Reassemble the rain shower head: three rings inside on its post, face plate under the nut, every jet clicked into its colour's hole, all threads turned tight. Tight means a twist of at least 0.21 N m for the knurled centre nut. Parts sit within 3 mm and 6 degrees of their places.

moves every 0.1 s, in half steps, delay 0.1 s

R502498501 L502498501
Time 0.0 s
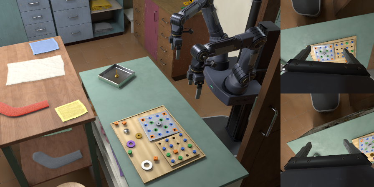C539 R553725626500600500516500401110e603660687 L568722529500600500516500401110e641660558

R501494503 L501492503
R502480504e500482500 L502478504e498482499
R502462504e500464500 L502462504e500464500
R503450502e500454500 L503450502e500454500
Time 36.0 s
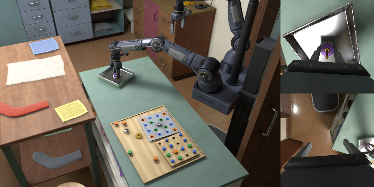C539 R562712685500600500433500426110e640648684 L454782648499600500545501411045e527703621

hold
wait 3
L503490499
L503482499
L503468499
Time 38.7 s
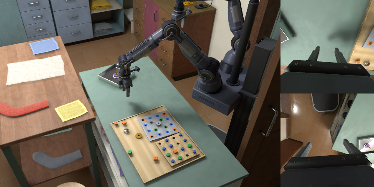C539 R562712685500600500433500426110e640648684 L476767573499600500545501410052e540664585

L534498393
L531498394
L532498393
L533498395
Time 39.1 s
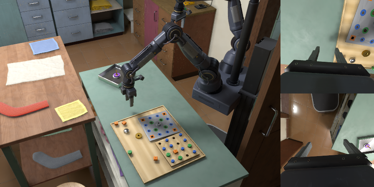C539 R562712685500600500433500426110e640648684 L482767550499600500545501410052e541663575

L533498395
L531498394
L531498396e491516463
L534502393
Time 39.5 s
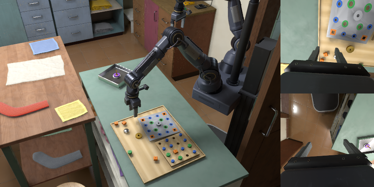C539 R562712685500600500433500426110e640648684 L487767531499600500545501410052e541664568

L531508396
L527524412
L522536434
L513538460
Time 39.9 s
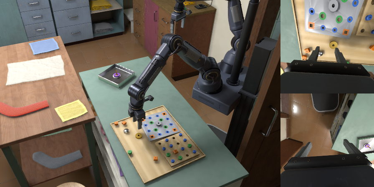C539 R562712685500600500433500426110e640648684 L493769510500600500545500411052e539669559

L506528483
L503514497
hold
L504498501
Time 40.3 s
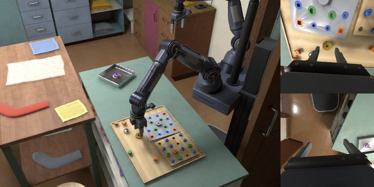C539 R562712685500600500433500426110e640648684 L495776505500600500545500411052e536674556

hold
L502500501
L502506501
L504516499
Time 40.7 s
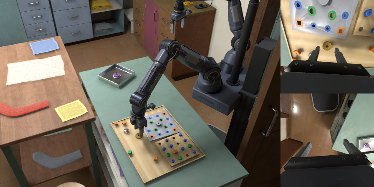C539 R562712685500600500433500426110e640648684 L495776505500600500545500411052e536674556

L506526500
L506532500
L504528499
L503520499
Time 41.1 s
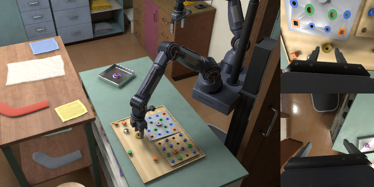C539 R562712685500600500433500426110e640648684 L495781505500600500545500410052e535676555

L502508501
hold
hold
L503498499500500500460
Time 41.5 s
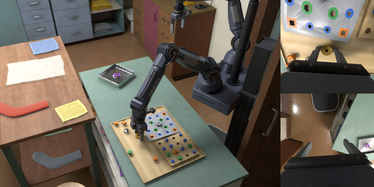C539 R562712685500600500433500426110e640648684 L495784505500600500545500411052e534678554

L503498499500500500460
L502498501500500500460
L502496501500500500460
L503498499500500500490
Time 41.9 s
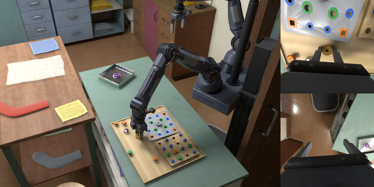C539 R562712685500600500433500426110e640648684 L495784505500600500545500410037e534678554

L504498499500500500490
L504498501500500500490
hold
hold
hold
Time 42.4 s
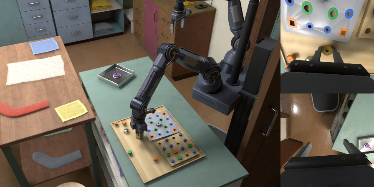C539 R562712685500600500433500426110e640648684 L495784505500600500545500410037e534678554

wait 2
L502492501
L502484501
L503472499
L502460501
L501442509
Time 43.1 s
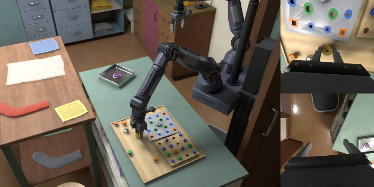C539 R562712685500600500433500426110e640648684 L495780505500600500545500410037e535675555

L497430522
L488432549
L479444575
L475468593
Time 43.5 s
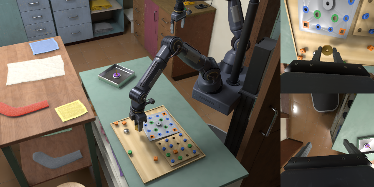C539 R562712685500600500433500426110e640648684 L493767512500600500545500411037e540667561

L474486603
L473494605
L471496604
L471498606
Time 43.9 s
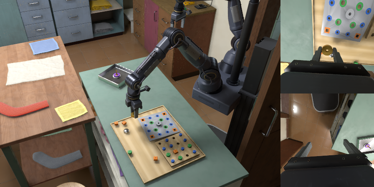C539 R562712685500600500433500426110e640648684 L488765531500600500545500411037e542663568

L472498607
L472498609e494500551
L470498608e492504554
L470498608
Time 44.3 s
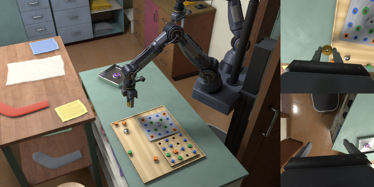C539 R562712685500600500433500426110e640648684 L480765555500600500545500411037e541662581

L471496606
L474496603
L472496607
L472498607
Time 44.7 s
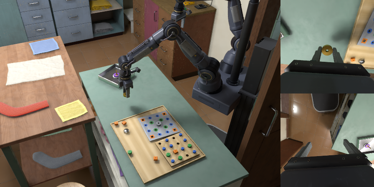C539 R562712685500600500433500426110e640648684 L474765578500600500545500411037e539664591

L471498606
L471498606
L471496606
L471496604
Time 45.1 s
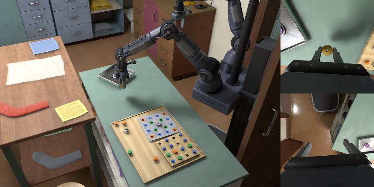C539 R562712685500600500433500426110e640648684 L467765600500600500545500411037e536670601

L471498606
L473498605
L474498603
L474500595
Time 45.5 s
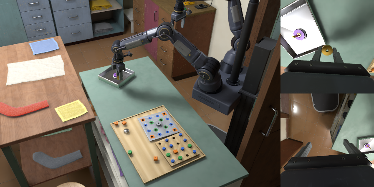C539 R562712685500600500433500426110e640648684 L461765619500600500545500411037e534676609

L479502582
L487504559
L492504535
L497502514
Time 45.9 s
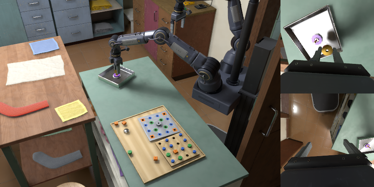C539 R562712685500600500433500426110e640648684 L456766637500600500545500411037e530688617

hold
hold
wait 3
L501498511
L501500523
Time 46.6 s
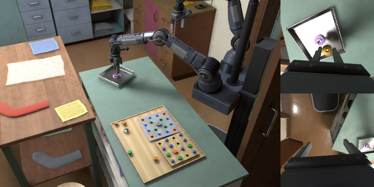C539 R562712685500600500433500426110e640648684 L456766638500600500545500411037e529690617

L499506540
L497510547
L498514537
L501516517
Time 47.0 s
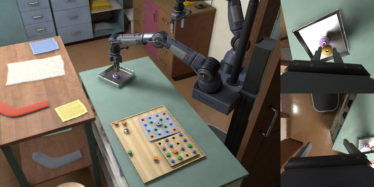C539 R562712685500600500433500426110e640648684 L455768647500600500545500410037e528697620

L503514503
L503510499
L503504499
hold
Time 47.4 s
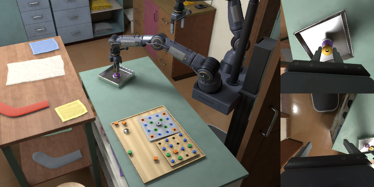C539 R562712685500600500433500426110e640648684 L455771648500600500545500411037e527699620

hold
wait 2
L504506499
L504516499
L503528499
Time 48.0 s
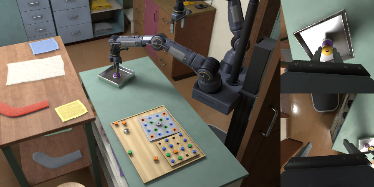C539 R562712685500600500433500426110e640648684 L455772648500600500545500411037e527699620

L503534499
L503528499
L503518499
hold
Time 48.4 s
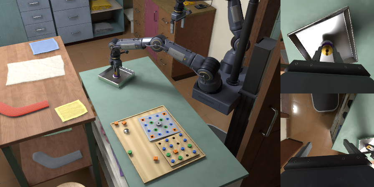C539 R562712685500600500433500426110e640648684 L454778648500600500545500411037e527702621

hold
L504498501
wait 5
L504500499
hold
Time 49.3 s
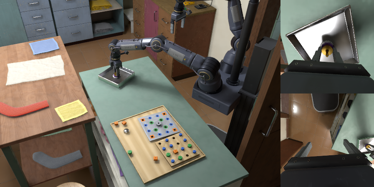C539 R562712685500600500433500426110e640648684 L455779648500600500545500411037e526702621

hold
hold
L504500499500500500512
hold
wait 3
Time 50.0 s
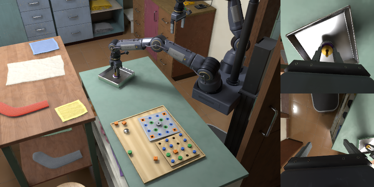C539 R562712685500600500433500426110e640648684 L455780648500600500545500411049e527702621

hold
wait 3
L502486501
L502470501
L503448499
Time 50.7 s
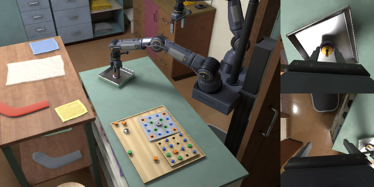C539 R562712685500600500433500426110e640648684 L455777648500600501545500411049e527701621

L506438496
L511450485
L521470469
L533486446e528430491
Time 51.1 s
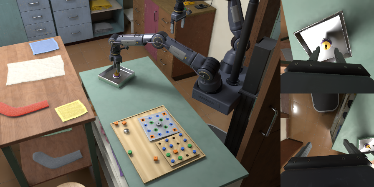C539 R562712685500600500433500426110e640648684 L456768645500600501545501411049e529692619

L546490425500500500497
L556494409
L557498405
L559498402498500499500
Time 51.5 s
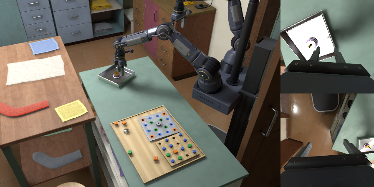C539 R562712685500600500433500426110e640647684 L466767627500600501545501410046e537675613

L558498403
L559498402
L559498402
L559498402
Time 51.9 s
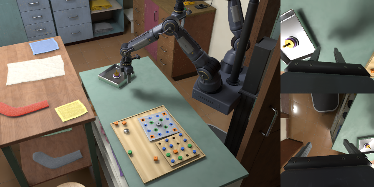C539 R562712685500600500433500426110e640648684 L478767607500600500545501410046e543663602

L558498403
L558498403
L559498402
L558498403
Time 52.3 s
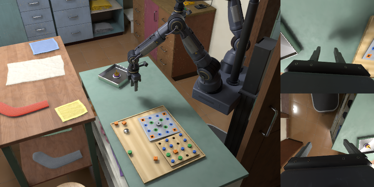C539 R562712685500600500433500426110e640648684 L490767587500600500545500411046e548656591

L558498403
L558498403
L557498401
L555498405
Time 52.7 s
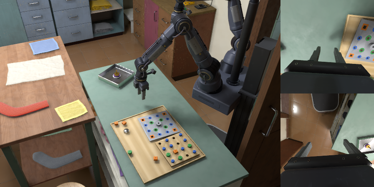C539 R562712685500600500433500426110e640648684 L501767566500600500545500410046e554652580

L558498403
L558498403
L558498403
L559500402
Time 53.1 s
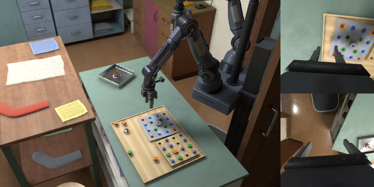C539 R562712685500600500433500426110e640648684 L513767546500600500545500411046e559650570

L557506405
L550516415
L541526429
L525530458
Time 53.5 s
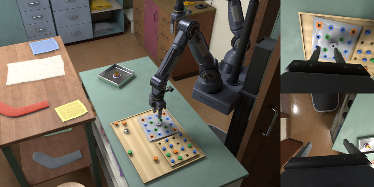C539 R562712685500600500433500426110e640648684 L523770528500600500545500411046e557652565

L513526481
L508514496
L504504499
hold
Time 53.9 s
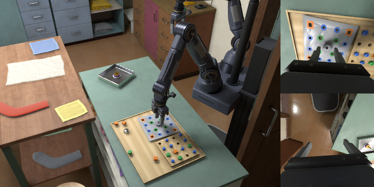C539 R562712685500600500433500426110e640648684 L524774526500600500545500410046e555654563

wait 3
L500498500
L499496502
hold
hold
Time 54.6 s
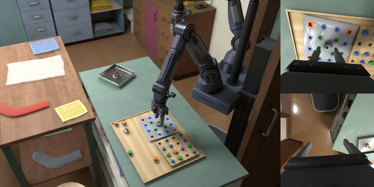C539 R562712685500600500433500426110e640648684 L524774526500600500545500410046e555654564

hold
L500506500
L498514499
L498524499
L503528499
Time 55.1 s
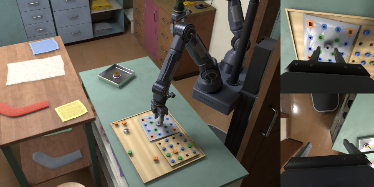C539 R562712685500600500433500426110e640648684 L523776526500600500545500410046e553655563

L503524499
L504516501e485512501
L502508501e491508503
Le497504503
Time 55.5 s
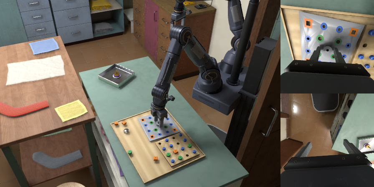C539 R562712685500600500433500426110e640648684 L523781526500600500545500410046e549658563

hold
L502496501499500502460
L502498501499500502460
L504498501500500500460
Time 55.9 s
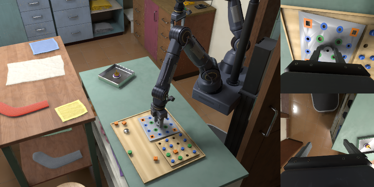C539 R562712685500600500433500426110e640648684 L523781526500600500545500410046e549658563

hold
L502498501502500501469
hold
hold
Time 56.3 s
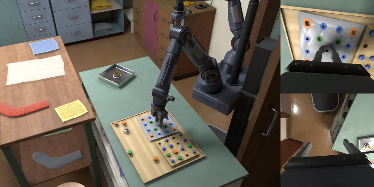C539 R562712685500600500433500426110e640648684 L523781526500600500545500411029e549658563

L503498499500500500500
hold
L502498501
L502498501
L502496501
L502490501
L502480501
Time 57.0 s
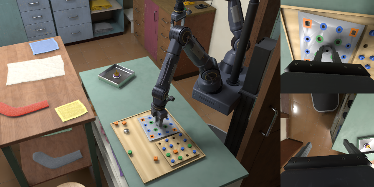C539 R562712685500600500433500426110e640648684 L523781526500600500545500411029e549658563

L504462499
L501448503
L496436511
L487434527500498500500
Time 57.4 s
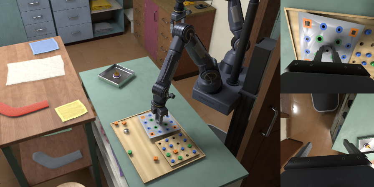C539 R562712685500600500433500426110e640648684 L523775526500600500545500410029e554655564

L473448554500494500500
L459464579500490500500
L452482592500488500500
L450492593500488500500
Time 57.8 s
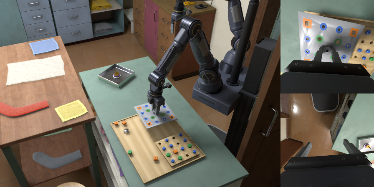C539 R562712685500600500433500426110e640648684 L516764539500600500549500413029e562649569

L448496597500486500500
L450496593502486501500
L448496597502484501500e473510550
L448498597501484503500e471512556
